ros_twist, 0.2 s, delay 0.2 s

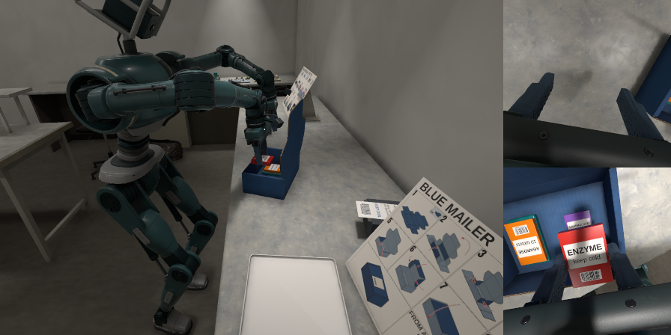R 457 -17 127, 13 -2 -99, -17 -99 0, 49. L 471 303 137, 21 1 -98, 1 -100 0, 80. Base. Camera 586 -865 551, -17 86 -47, 98 18 -4

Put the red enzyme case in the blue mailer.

right_twist: {linear: {x: 0.018, y: -0.002, z: -0.148}, angular: {x: 0.00, y: 0.00, z: 0.00}}
right_gripper: {position: 0.047}
left_twist: {linear: {x: 0.000, y: 0.000, z: 0.000}, angular: {x: 0.00, y: 0.00, z: 0.00}}
left_gripper: {position: 0.080}
cmd_vel: {linear: {x: 0.000, y: 0.000}, angular: {z: 0.00}}
